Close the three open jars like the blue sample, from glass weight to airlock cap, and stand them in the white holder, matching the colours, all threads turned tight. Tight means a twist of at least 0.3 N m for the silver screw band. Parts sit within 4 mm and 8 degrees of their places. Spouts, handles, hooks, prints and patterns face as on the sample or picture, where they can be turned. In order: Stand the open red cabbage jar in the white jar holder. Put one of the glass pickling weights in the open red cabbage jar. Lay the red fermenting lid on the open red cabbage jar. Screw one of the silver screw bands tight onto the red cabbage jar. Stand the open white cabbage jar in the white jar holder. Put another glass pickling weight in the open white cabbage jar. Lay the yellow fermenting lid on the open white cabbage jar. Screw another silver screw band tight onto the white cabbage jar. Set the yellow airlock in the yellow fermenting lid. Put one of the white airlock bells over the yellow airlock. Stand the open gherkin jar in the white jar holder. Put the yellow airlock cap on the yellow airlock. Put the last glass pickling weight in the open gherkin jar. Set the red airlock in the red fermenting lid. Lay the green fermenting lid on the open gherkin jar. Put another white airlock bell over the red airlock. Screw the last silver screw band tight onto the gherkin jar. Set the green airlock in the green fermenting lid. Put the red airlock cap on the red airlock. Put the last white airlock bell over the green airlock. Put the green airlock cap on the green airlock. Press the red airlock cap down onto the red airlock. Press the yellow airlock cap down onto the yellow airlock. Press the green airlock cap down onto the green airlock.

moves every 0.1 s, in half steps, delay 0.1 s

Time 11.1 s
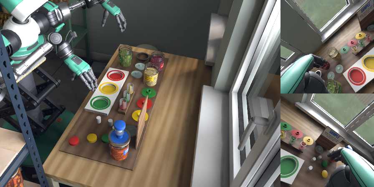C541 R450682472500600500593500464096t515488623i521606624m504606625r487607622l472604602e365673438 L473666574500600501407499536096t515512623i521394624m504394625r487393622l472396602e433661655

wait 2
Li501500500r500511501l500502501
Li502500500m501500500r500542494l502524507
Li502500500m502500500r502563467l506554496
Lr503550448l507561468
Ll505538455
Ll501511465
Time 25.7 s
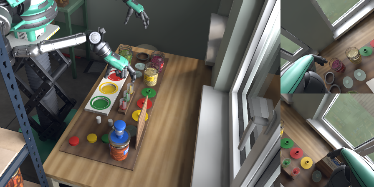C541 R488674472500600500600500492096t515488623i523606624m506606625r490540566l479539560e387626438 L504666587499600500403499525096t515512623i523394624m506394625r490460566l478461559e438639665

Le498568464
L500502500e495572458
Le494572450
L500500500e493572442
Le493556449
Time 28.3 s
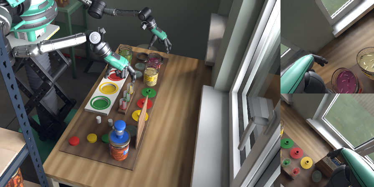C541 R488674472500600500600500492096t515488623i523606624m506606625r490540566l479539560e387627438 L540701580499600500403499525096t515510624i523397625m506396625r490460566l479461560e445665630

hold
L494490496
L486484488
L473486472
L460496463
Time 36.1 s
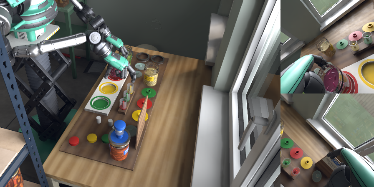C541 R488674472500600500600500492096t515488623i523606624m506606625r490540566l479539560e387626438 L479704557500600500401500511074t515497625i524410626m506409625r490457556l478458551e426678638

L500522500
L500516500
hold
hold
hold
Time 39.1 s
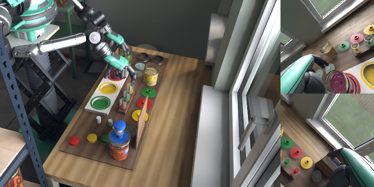C541 R488674472500600500600500492096t515488623i523606624m506606625r490540566l479539560e387626438 L480698558500600500401500511076t515498625i524408626m506407625r490460566l478461560e427678637

L587480526500508496500t500488500i500511500m500512500e531472513
L597498528500508496500t500488500i500511500m500512500
L590528527498508496500t500489500i500511500m500512500
L576556524498510494500t500491500i500505500m500505500
L555580518498510494500t500498500i500506500m500505500
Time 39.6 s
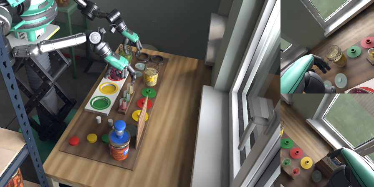C541 R488674472500600500600500492096t515488623i523606624m506606625r490540566l479539560e387626438 L502699564502600499402502518041t515481625i524425626m506426626r490460566l478461560e433673639

L538596512498510494500t500497500
L520600507499508494500t500497499i500504499m500503499
L510592504499506494500t501486497i499507498m500507498r500499498l501499498
L500568500t500498500i500502500m500502500r500499500l501500500
L497544499499502498500t500503501i500498501m500499501
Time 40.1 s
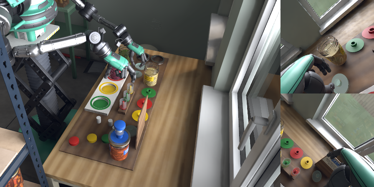C541 R488674472500600500600500492096t515488623i523606624m506606625r490540566l479539560e387627438 L510721566506600498403507525024t516471623i523433624m506433624r490460565l479461559e429675640

L497520499r500500501l500500501
hold
hold
L502506499
L502514499
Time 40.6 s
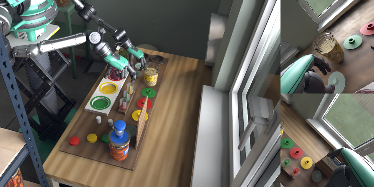C541 R488674472500600500600500492096t515488623i523606624m506606625r490540566l479539560e387626438 L509725566507600498404507525032t515477625i523430626m506430626r490459566l479461560e428676640

L502524499
L502532499e501502497
L500530500
L501520502
L500508500
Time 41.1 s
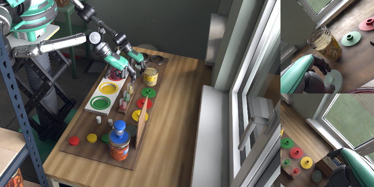C541 R488674472500600500600500492096t515488623i523606624m506606625r490540566l479539560e387627438 L510732566507600498404507525032t515477625i523430626m506430626r490459566l479461560e428677639

hold
hold
hold
Re501510502
Re500528504
Re501546508
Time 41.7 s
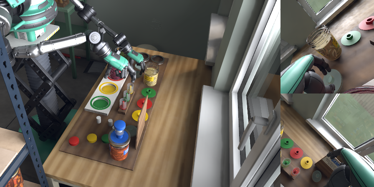C541 R488674472500600500600500492096t515488623i523606624m506606625r490540566l479539560e387627438 L510732566507600498404507525032t515477625i523430626m506430626r490459566l479461560e428677638

Re499550509
Re501554513
Re503556516
R500500500e505560522
R499500498e505562526
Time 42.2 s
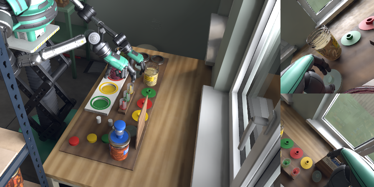C541 R488674472499600500600501492096t515488623i523606624m506606625r490540566l479539560e388640440 L510732566507600498404507525032t515477625i523430626m506430626r490459566l479461560e428677638

Re507564532
R499500498500502500500e509566537
Re512568543
Re515566550
R500498500e518564558
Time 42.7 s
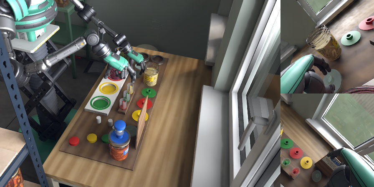C541 R488674472499600500600501492096t515488623i523606624m506606625r490540566l479539560e390656449 L510732566507600498404507525032t515477625i523430626m506430626r490459566l479461560e428677638

Re521560565
R499500498e519554566
Re512532543
hold
hold
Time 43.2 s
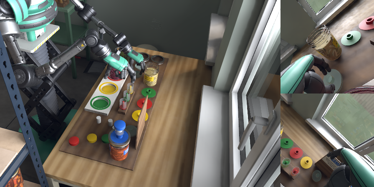C541 R488674472499600500600501492096t515488623i523606624m506606625r490540566l479539560e394670463 L510732566507600498404507525032t515477625i523430626m506430626r490459566l479461560e428677638

R500500500
hold
R502496504t500504501i500493501m500496500 Lt500494500i500505500m500505500
R508488508t500510501i500487501m500490500 Lt500488500i500511500m500511500
R518490516t500511501i500486501m500488500 Lt500496499i500502499m500502499
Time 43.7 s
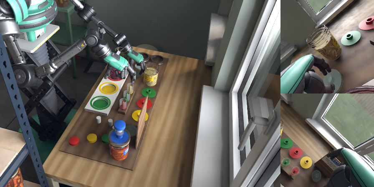C541 R489673472499600500600501492096t515490624i523601625m506604625r490540566l479539560e394670463 L510732566507600498404507525027t515474625i524432626m506433626r490459566l479461560e428677638

R533502532t500512500i501489500m500488500 Lt500492498i500504499m500503498r500500498l500500499
R549520549499498498500t500512500i501489500m500488500 Lt501489496i499503498m500504497r500500497l500500497
R562538558499496498500t500512500i500489500m500488500 Lt501489497i499505499l501500497
R567552565499496498500t500513500i500489500m500488500 L500496500i499505499m500505499r500500497
R567558565500496496500t500512500i500489500m500488500 L500484500r500500497l501499498
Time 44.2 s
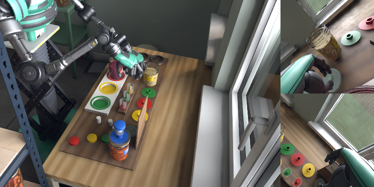C541 R500678482500600500600500494058t515510624i524581626m506584625r490540566l479539560e402669469 L510732566507600498404507525016t516467623i523437625m506436624r490459563l479461557e428677638

R563564562500496496500t500510500i500495500m500493500 L500466500l500500498
R558572556500496496500t500502500i500496500m500495500 L498440501t500490498m500506498r500500497l500500498
R553580549498496496500t500502500m500497500 L496416500t501489497l500500498
R545590544498496496500i500497500m500498500l500500499e516504532 L492398497t501487496i500506498m500507497r500499497l500499498
R538596538500496496500t500507499i499496499m500496499r500500498l500500498e512498519 L484394494t501486495i499507498m500508497l500499498
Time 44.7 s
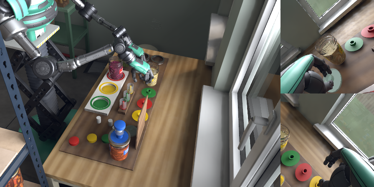C541 R515696497501600499600499498038t515520624i524572626m506573625r490540566l479539560e409669480 L509719566507600498404507525015t515467624i523438625m506437625r490460559l479460554e429675640

R530602529500496496500t500502500i500501500m500499500r500500499l501500500e510494504 L475392493r500499498l500499498
R521600519500496496500i500502500l500500501e508496508 L463398490t501485495i499507498r499499498
R511596511r500500501l500500501e504504516 L446414486l500499499
R505580507501498497500 L429434480
R501558502 L412464477
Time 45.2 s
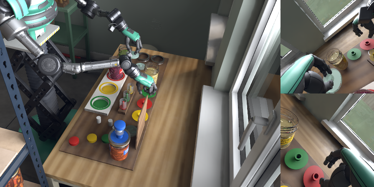C541 R521721502503600499600497501034t515522624i524572625m506572625r490540566l478539560e412669484 L500695563507600498404508525014t515467624i524438625m506437625r490458556l478459551e432672643

R501534502 L404492473
L410514473
L428526479
L458528488
L481524495e492502506
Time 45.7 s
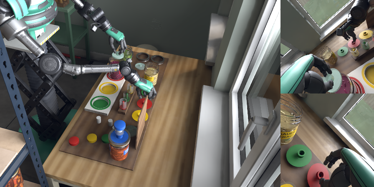C541 R521727503504600499600496501035t515522624i524572625m506572625r490540566l478539560e413669487 L481694558507600498404508525014t515467624i524438625m506437625r490458556l478458551e427676642

hold
hold
R497500499 L500500500
R497500499
hold
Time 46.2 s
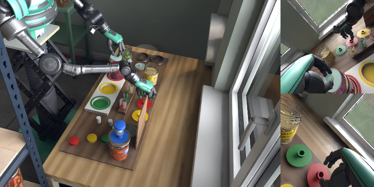C541 R521727502504600499600496501035t515522624i524572625m506572625r490540566l478539560e413669486 L478697557507600498403507525014t515467624i524438625m506437625r490458556l478458551e426676643

R500502500 L498500501
R502508499 L498508505
R502516499 L496518506
R500526500 L498530505
R500532500 L498536501
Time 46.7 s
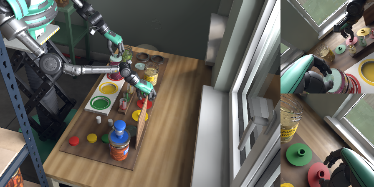C541 R521729502504600499600496501035t515522624i524572625m506572625r490540566l478539560e413669487 L478699558507600498403507525014t515467624i524438625m506437625r490458556l478458551e425676644

R499528498 L500534500m499509496r500499500
R500516500 L500530500
R500506500 L500524500
L500516500
hold
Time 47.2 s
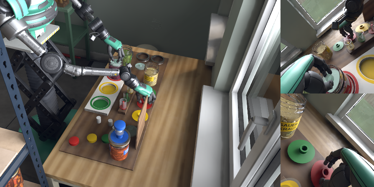C541 R521734502504600499600496501035t515522624i524572625m506572625r490540566l478539560e413669489 L478708558507600498404507525014t515467624i524438625m506437625r490457556l478458551e422677645

L498502501
hold
hold
L502500499
hold
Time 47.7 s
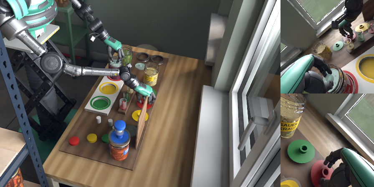C541 R521734502504600499600496501035t515522624i524572625m506572625r490540566l478539560e413669489 L478709558507600498404507525014t516467624i524438625m506438624r490457556l478458551e422677646

R500500500
hold
hold
hold
hold
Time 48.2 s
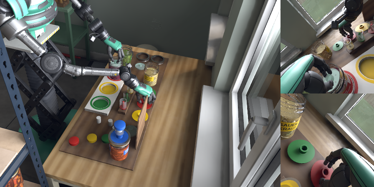C541 R521734502504600499600496501035t515522624i524572625m506572625r490540566l478539560e413669489 L478709558507600498404507525014t516467624i524438625m506438624r490457556l478458551e422677645

Rt500501500i500499500m500499500 L498500501t501487496i499506498m500507497
Rt500507500i500493500m500493500 Lt500494498i499503499m500503499
Rt500512500i500488500m500488500 L496498502t500501500i500499500m500499500
Rt500506500i500493500m500494500 L496494502
Rt500506499i500497499m500498499r500500499l501500499 L498484501t500501500i500498500m500499500
Rt501513496i499497498m500495497r500500497l501500497 L500472500t500502500i500498500m500498500
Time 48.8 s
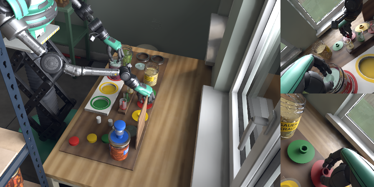C541 R521734502504600499600496501020t515528625i524563626m506564626r490540566l478539560e414669489 L477708559507600498403507525018t515469624i524437625m506436625r490457556l478458551e421677646

Rt502520493i499493497m500491496 L505454507500498500500t500504500i500496500m500496500
R500498500t501518494r500500497l501500497 L512442517500496500500t500510500i500491500m500490500r500501502l501502502
R500488500i499490497m500489496r500500497l501500498 L531444541501488502500t500515500i500486500m500486500r500502506l501503503
R498472501l500500498 L550456566501478502500t500518500i500483500m500483500r500501504l500501504e516476523
R498446505r500500497l500500498 L561470583501468502500t500519500i500482500m500482500l500501503
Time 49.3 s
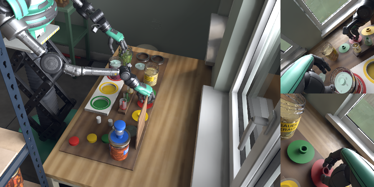C541 R521733502504600499600496501017t516531624i524563625m507564625r490540562l479539556e413669489 L482697564506600498402507519043t515481624i524424625m506423625r490459560l479461554e424675646

R493422509t501512497i498495499m499492497l500500498 L566478589501462502500t500519500i500482500m500482500r500500502
R483406522r500501497l500501498 L566484589499460503500t500518500i500482500m500482500l500500502
R473402533t501514496i498494499l500501498 L567488591499460503500t500516499m500485500r500500502l501500502
R462410549t501517495i499492498m500491497r500501498l500501498 L567494591501460502500i500492499r500500502
R452420560t501519494i499491497m500490496r500501498 L567500591501460502500i500496499r500500502l501500502
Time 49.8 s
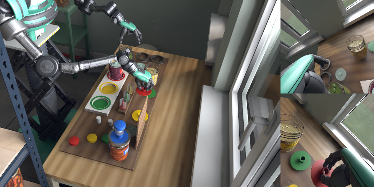C541 R517712507505600499600495501018t516531624i523563625m506564625r490541558l479540552e410671484 L498692587504600500401504487096t515510624i524397625m506396625r490459563l479461557e426671652

R444438572l500501499e487512499 L565514587501460502500r500500502e510488504
R439450580r499501499 L562530584499460503500l500500502
R435464586r499502499 L556552576499460503500r500501501
R432472590e495506504 L548570567501460502500r500501501
R432480590e500502504 L537588552501460502500
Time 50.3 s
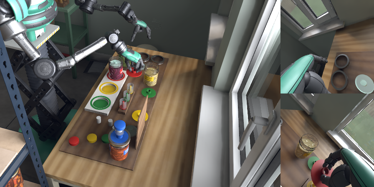C541 R503699527505600499600495501017t515531624i524563625m506564625r490543556l478541551e406674484 L514700608501600500412501453096t515512623i524394624m506394625r490459566l479461560e428669652

R431484588e498508516 L528600536500462500500
R430490591 L518602521500468500500
R432492590 L509594511500476500500
R438500583 L502570504500486500500
R444510572 L500546500500492500500
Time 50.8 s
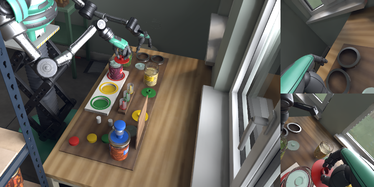C541 R487696547505600499600495501017t515531624i524563625m506564625r490543556l478542551e405677489 L520722615500600500427500432096t515512623i524394624m506394625r490460566l479461560e428674644

R462520549 L499520498
R480522526t501517494i499493498m500491496
R494514507t500515495i499494498m500492497 L499500498
R498506501t500513496i499495498m500493497
hold
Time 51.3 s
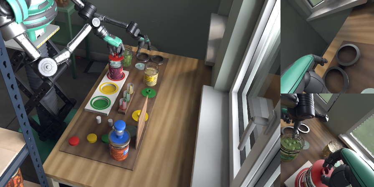C541 R479700558504600499600496501018t515531624i524563625m506564625r490543556l478542551e402680495 L520728615500600500430500429096t515512623i524394624m506394625r490460566l479461560e428675642

Ri499495499
L500500500
R498506496 L500506500
R498514494 L500514500
R498520494 L500526500
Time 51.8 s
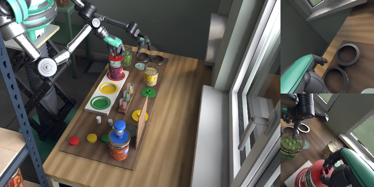C541 R478701558504600499600496501018t515531624i524563625m506564625r490543556l478542551e402680494 L520729615500600500430500429096t515512623i524394624m506394625r490460566l479461560e428675641

R499520498 L500534500
R500512500 L500532500
L501522502
L500510500
hold
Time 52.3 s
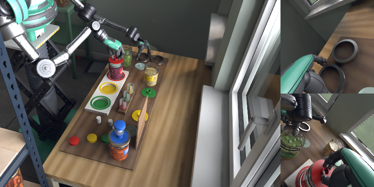C541 R478704557504600499600496501018t515531624i524563625m506564625r490543556l478542551e400681494 L520735615499600500430500429096t515512623i524394624m506394625r490460566l479461560e428677640

hold
hold
Rt501510497i499496499m500494498 Lt500498501i500503501m500503500
Rt500503499i500499499m500498499 Lt500492501i500508501m500509500
Rt500499500i500501500m500501500 Lt500489501i500511501m500512500
R500496500t500499500i500501500m500501500 Lt500493500i500510500m500511500
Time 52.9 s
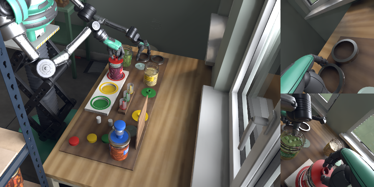C541 R478704557504600499600496501019t515530624i524564625m506565625r490543556l478542551e400681494 L520736615500600500429500429092t515507624i524401626m506400625r490460566l479461560e428677639

R500486500t500498500i500502500m500502500 Lt499500500i500501500m500501500
R501474497503500501500t500498500i500503500m500502500 Lt500487502i499503501m500504500r500500499l500500499
R501464487512500502500t500494500i500506500m500506500r500499501l500499501 Lt501473502i499509502m500510500r500500497l501500497
R500460470527498502500t500489500i500511500m500510500r500499502l500499504 L500498500t502463499i499515501m500516499
R501478445549498503500t500485500i500514500m500514500r500498506l500499503e450510439 L500486500t501466499i499516501m500517499r500500497l501499497
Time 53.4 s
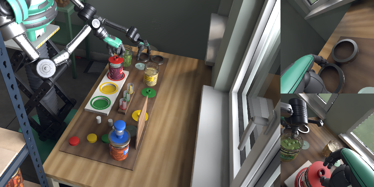C541 R478698556503600504600496501030t515525624i524569625m506570625r490542556l478541552e401681493 L520736615500600500429500429084t515502625i524404626m506403625r490460564l479461558e428677640

R502502428567496504500t500483500i500517500m500517500r500499504l501499505 L499470498500502500500i499517501m500518499r500500497l501500497
R500526419578496504500t500482500i500517500m500517500r501497504l501499504 L498440496499506498500l501500498e503486523
R501542426582498504500t500482500i500517500m500518500r500498503l501499504 L496416495502508499500r500500497l500500498e504482531
R501558441585498505500t500483499i500517499m500517500r500499503 L492394492502514499500
R502572458583500506500t500487499i500513499m500513500e434516502 L489388485500518500500r500499497l500500498
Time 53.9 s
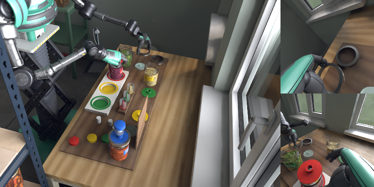C541 R478702541499579561600499503084t515498625i524596626m506597626r490539563l479539558e382684477 L519722614500600500427501432083t515501625i524404626m506403625r490460560l479461554e428674643

R503578477578502504500l500500501e456524540 L483388475498520501500
R501576502571502503500r500501501e480528565 L474392463499522503500r500499498l500499498
R499558538548502501500r500501501 L463404448501522502500
R499540564524500501500r500501501 L456416436500522500500
R498524572509500501500 L445438421500522500500r499499499l500499499
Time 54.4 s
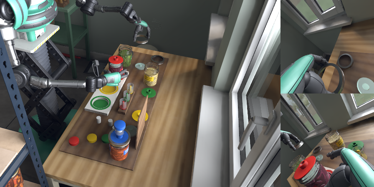C541 R479717543498534594600500502096t515488623i524604625m506607626r490540565l478539560e373689486 L513696605500600500416500446083t515501625i524404626m506403625r490459557l479460552e430670648

R498518562r500500501e508504523 L436458412501524502500
R499514548e510500502 L431480405499524503500
R499510533e511496491 L433494403498522501500r500498499l500499500
R499506518e508498492 L433506403500522500500
Re503498497 L433510403500522500500
